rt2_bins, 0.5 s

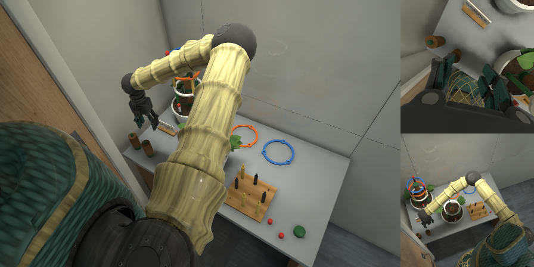R 622 233 234, 0 0 -100, 12 -99 0, 62. Base. Camera 37 -346 1051, 56 30 -77, 37 -93 -10

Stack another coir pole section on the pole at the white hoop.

0 108 158 71 127 127 99 114 128 128 128
